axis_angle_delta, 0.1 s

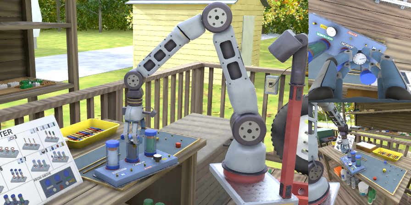R 725 -129 161, 0 0 -100, 53 85 1, 7, tips 20 -11 145, 18 13 145, -18 12 145, -18 -12 145. Base. Camera 914 1265 670, -18 -95 -24, -98 18 1

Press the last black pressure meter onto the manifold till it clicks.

position: 1.3 2.0 -2.4; rotation: 0.00 -0.03 1.00 12.0; gripper: 0.0; thumb: -0.2 2.9 -1.8; index: 0.0 -4.2 -3.1; middle: 0.0 -4.2 -3.0; ring: 0.0 4.2 -3.0
base: 0.0 0.0 0.0
